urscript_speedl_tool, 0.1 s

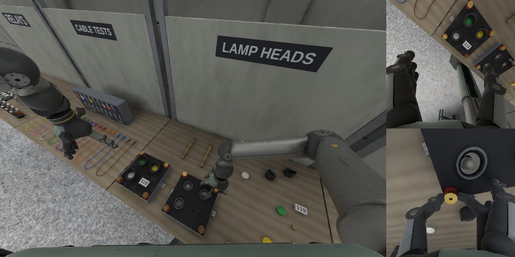R 123 720 238, 0 100 0, -81 0 58, 20, tips 0 -19 145, 23 78 145, 0 18 147, -23 79 145. L -384 411 285, 0 100 -1, 98 0 18, 126, tips 0 76 145, 23 -74 147, 0 -74 147, -23 -74 147. Base. Camera 801, 0 73 69, 100 0 0

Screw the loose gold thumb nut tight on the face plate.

speedl(in_tool([-0.001, -0.004, -0.001, -0.02, 0.01, 1.95]), a=5) # right
rq_move(246) # right
set_thumb([0.000, 0.000, 0.000]) # right
set_index([0.000, 0.000, 0.000]) # right
set_middle([0.000, 0.000, 0.000]) # right
set_ring([0.000, 0.000, 0.000]) # right
speedl(in_tool([0.000, 0.000, 0.000, 0.00, 0.00, 0.00]), a=5) # left
rq_move(0) # left
set_thumb([0.000, 0.000, 0.000]) # left
set_index([0.000, 0.000, 0.000]) # left
set_middle([0.000, 0.000, 0.000]) # left
set_ring([0.000, 0.000, 0.000]) # left
set_base([0.000, 0.000, 0.00])
